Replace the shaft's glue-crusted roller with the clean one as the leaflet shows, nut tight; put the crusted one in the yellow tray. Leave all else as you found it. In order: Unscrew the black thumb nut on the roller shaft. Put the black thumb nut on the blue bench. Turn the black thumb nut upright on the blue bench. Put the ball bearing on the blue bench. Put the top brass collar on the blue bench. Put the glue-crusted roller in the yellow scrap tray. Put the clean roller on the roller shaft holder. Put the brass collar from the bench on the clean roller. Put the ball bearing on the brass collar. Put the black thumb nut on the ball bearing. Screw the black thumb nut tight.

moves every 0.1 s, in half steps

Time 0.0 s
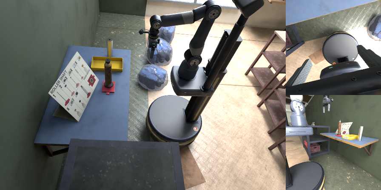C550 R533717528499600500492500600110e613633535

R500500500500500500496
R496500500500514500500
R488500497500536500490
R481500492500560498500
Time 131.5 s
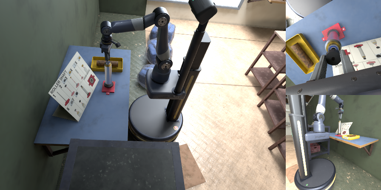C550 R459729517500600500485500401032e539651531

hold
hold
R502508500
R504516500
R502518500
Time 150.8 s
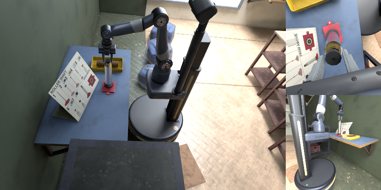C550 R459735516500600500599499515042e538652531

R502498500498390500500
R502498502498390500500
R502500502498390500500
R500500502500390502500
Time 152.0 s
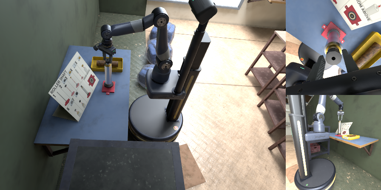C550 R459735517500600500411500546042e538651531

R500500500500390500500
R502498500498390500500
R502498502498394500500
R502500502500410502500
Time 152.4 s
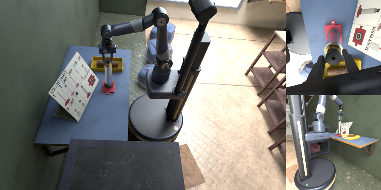C550 R459735517500600500406500467042e538652531

R500500500500430502500
R500498500500462500500
hold
hold
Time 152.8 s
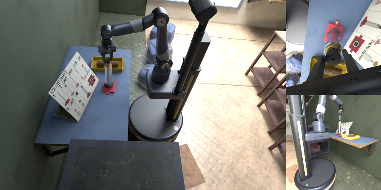C550 R459735516500600500416500445042e538651531

R502500502500500500460
R502500502500500500460
R502500502500500500460
R502498500500500500467
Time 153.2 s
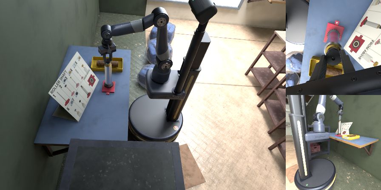C550 R459735516500600500416500445033e538651531

R502498500500508500500
R502498500500546500500
R502498500500586500500
R502500502500602500500
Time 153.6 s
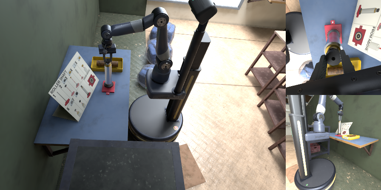C550 R459735516500600500401500486032e538651531

R502500502500608500500
R502500502500610500500
R502500500502612500500
R502500500502612498500
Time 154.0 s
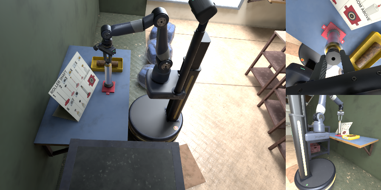C550 R459735516500600500423500564032e538651531

R502500500502608500500
R502500500502608500500
R502500500500608498500
R502500500502610498500
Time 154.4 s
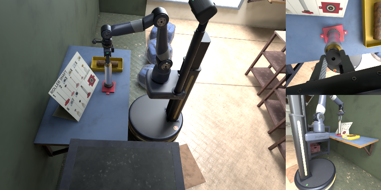C550 R458735516500600500495500600032e538651531

R502500500502612498500
R502500500500610498500
R502500500500610498500
R502500500500610498500
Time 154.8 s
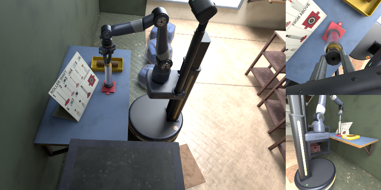C550 R459735517499600500571501571032e538651531

R502500500500610498500
R502500500500612498500
R502500500500612498500
R502500500500608498500
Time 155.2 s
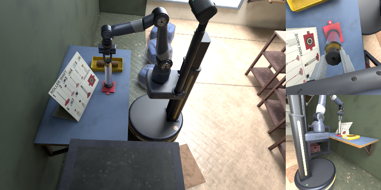C550 R459735517499600500600501495032e538651531

R502500500500610498500
R502500500500610498500
R502500500500608498500
R502500500500594498500
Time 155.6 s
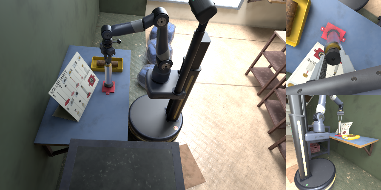C550 R459735517499600500565501424032e538651531

R502500500500572498510
R502500500500538498500
R502498500500512498500
R500498500
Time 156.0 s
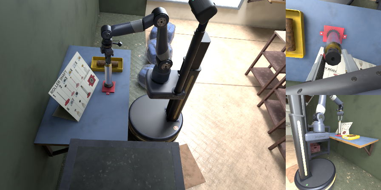C550 R459735516500600500544500410042e538651531

hold
hold
hold
R502500502498462500500
R502500502498424500500
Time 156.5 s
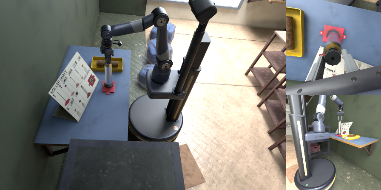C550 R459735516500600500554500416042e538652531

R500498502500404500500
R500498502500396502500
R502500500498390500500
R502500500498392500500
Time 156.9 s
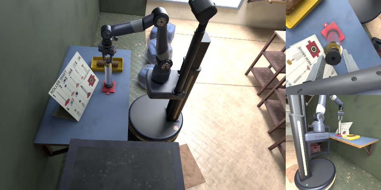C550 R459735516500600500598500478042e538652531

R500498502498390500500
R502498502500388500500
R502500502500392500500
R502500500498390500500
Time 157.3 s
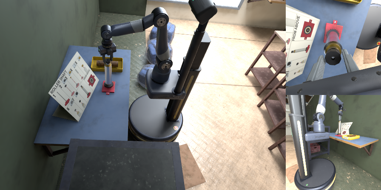C550 R459735516500600500582500557042e538652531

R500498500498390500500
R500498502500390500500
R500500502500388500500
R502500500498390500500
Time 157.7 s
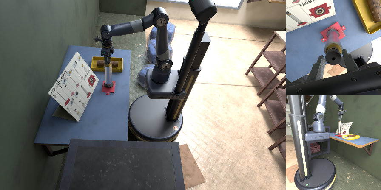C550 R459735516500600500512499599042e538652531

R502500500498392500500
R502498502500390502500
R500498502500388502500
R500498500500392500500
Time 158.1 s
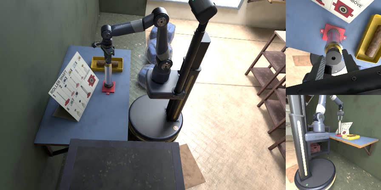C550 R459735516500600500443500582042e538651531

R500500500500390500500
R502500502498388500500
R502500502498388500500
R502498502500394500500
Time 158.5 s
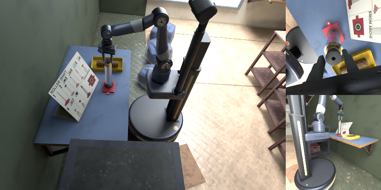C550 R459735516500600500400500501042e538651531

R500498500500410500500
R500498500500428500500
R502500502500460500500
R502500502
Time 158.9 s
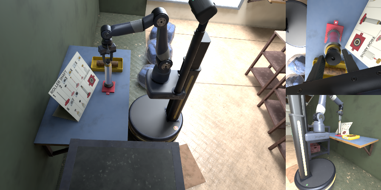C550 R459735516500600500413500451042e538652531

hold
R500500500500500500460
R502500500500500500460
R502498502500502500462
